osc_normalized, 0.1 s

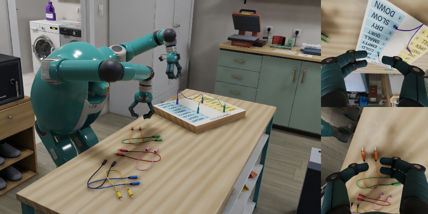R 379 46 65, -7 -6 -100, 81 59 -9, 22, tips 0 -21 130, 12 19 131, -12 19 131. L 435 306 227, 25 0 -97, 0 100 0, 29, tips 0 24 130, 12 -22 131, -12 -23 130. Base. Camera 1185 -1248 705, -44 82 -35, 87 49 6

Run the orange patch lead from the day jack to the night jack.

[-0.001, 0.000, -0.041, 0.000, 0.000, 0.000, 0.64, 0.000, 0.000, 0.000, 0.000, 0.000, 0.000, 0.000, 0.000, 0.000, 0.000, 0.000, 0.000, 0.000, 0.000, 0.000, 0.54, 0.000, 0.000, 0.000, 0.000, 0.000, 0.000, 0.000, 0.000, 0.000, 0.000, 0.000, 0.000]
